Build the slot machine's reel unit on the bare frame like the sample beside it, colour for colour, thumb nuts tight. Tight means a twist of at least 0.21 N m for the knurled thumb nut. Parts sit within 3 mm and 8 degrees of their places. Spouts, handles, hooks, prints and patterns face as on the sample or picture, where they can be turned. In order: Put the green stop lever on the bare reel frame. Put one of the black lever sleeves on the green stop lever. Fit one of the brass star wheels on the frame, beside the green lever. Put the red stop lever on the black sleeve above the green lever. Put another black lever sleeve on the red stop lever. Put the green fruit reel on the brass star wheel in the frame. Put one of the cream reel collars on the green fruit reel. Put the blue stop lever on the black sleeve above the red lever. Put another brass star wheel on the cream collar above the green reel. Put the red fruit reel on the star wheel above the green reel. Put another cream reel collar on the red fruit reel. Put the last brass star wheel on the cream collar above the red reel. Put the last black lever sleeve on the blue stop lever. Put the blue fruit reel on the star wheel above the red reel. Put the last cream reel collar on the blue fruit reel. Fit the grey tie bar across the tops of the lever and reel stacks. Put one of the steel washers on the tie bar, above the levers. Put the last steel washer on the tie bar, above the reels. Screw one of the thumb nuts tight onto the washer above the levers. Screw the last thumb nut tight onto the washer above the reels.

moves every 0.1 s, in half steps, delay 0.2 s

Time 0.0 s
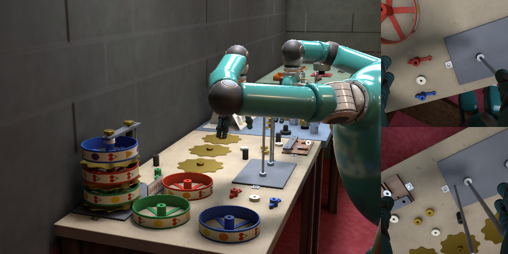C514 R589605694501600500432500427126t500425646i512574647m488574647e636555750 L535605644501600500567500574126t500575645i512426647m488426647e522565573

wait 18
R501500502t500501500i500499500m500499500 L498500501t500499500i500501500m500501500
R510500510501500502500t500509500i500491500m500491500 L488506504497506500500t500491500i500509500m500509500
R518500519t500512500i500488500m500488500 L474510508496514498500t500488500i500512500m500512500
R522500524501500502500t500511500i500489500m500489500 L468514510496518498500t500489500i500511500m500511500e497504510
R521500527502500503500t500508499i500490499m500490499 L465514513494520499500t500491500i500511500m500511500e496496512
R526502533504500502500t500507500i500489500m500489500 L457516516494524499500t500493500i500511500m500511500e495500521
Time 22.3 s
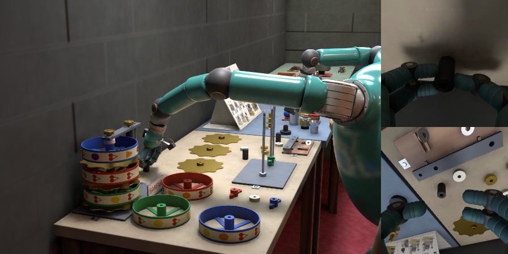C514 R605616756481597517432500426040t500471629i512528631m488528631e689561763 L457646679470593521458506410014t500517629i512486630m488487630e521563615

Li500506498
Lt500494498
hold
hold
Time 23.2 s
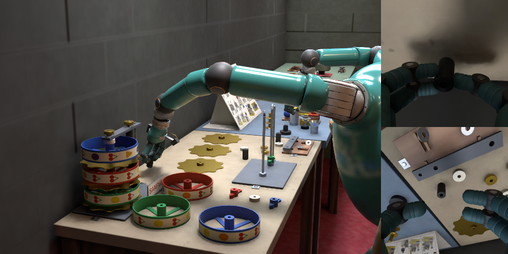C514 R605616756481597517432500426040t500471629i512528631m488528631e689561763 L465639680472593523450506414013t500517629i512486631m488488630e522555611

L594442519498532497500e513444474
L594440519498532497500
L593442520497532495500
L593444518497532495500
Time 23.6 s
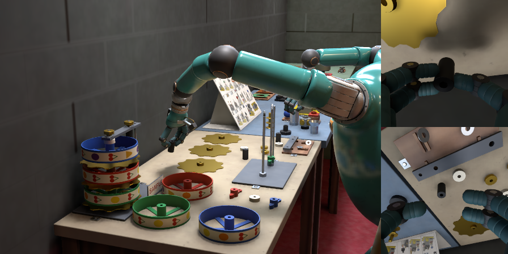C514 R605616756481597517432499426040t500471629i512528631m488528631e689561763 L485626685480594528431506428013t500517630i512486631m488488630e524543605

L593440520498532497500
L594440519496532498500
L595442521496532498500
L593444520496534498500
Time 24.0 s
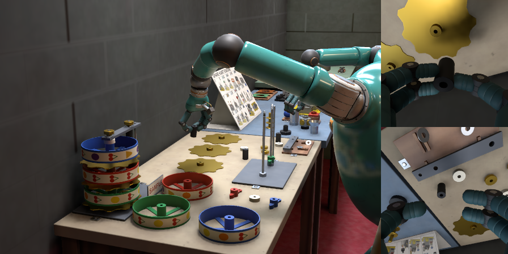C514 R605616756481597517432500426040t500471629i512528631m488528631e689561763 L505613689488595529416506446013t500517630i512486631m488488630e527536602

L593442520495534496500e518470512
L593442520495532496500e520468515
L594442519496532498500e520470518
L594440519497532500500
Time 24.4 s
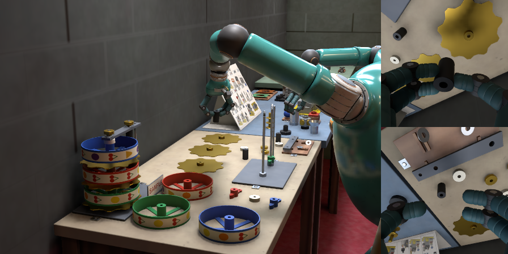C514 R605617756481597517432500426040t500471629i512528631m488528631e689562763 L526601694497596527406506468013t500517630i512486631m488488630e530529604

L591444519496532498500i500507496m500504499
L593444520496532498500
L594442522496532498500
L594442519494532499500
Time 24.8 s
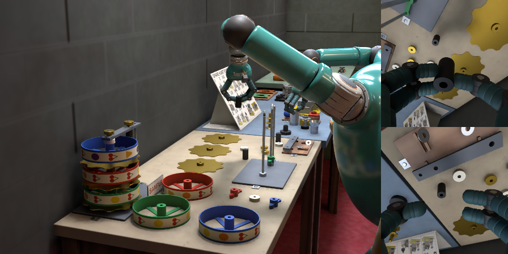C514 R605616756481597517432500426040t500471629i512528631m488528631e689561763 L543590697503597525401506488013t500517630i512486631m488488631e534525608

L590444520496530501500
L575454516497526500500
L555466512499520498500
L529482506
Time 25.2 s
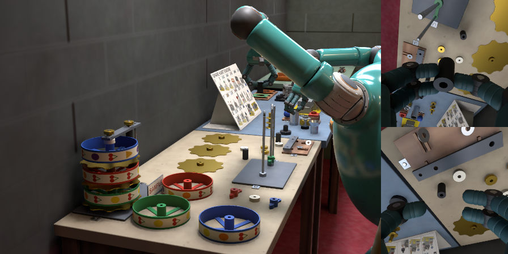C514 R605616756481597517432500426040t500471629i512528631m488528631e689561763 L565577702509598520401506512013t500517630i512486631m488488631e541518618

hold
L498500501500500500500
hold
R500502500 L498502501
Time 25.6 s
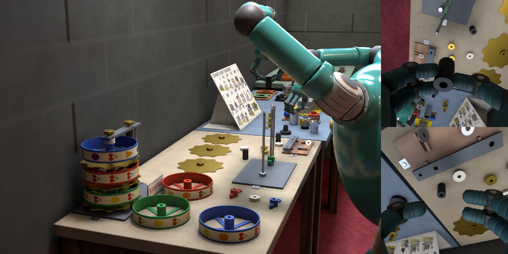C514 R605616756481597517432500426040t500471629i512528631m488528631e689561763 L569575703510598520402507517013t500517630i512486631m488488631e542518619

R500516500e495532506 L498516501499500498500e485528506
R500536500499500498500e491572511 L496536501e466566514
R500552500e490594514 L496550501e457592518
R498546501e492590510 L498544501e461592518
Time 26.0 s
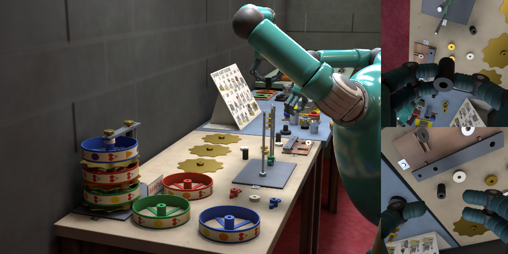C514 R605619756481597517432500426040t500471629i512528631m488528631e689564763 L569578703511598519402507517013t500517630i512486631m488488631e541519620

R500538500e493582507 L500538497e468586517
R500524500501502502500e493570507 L500524497501500502500e474578516
R500508500e493552505 L500508497501500502500e482562515
R500498500e496526501 Le491534511
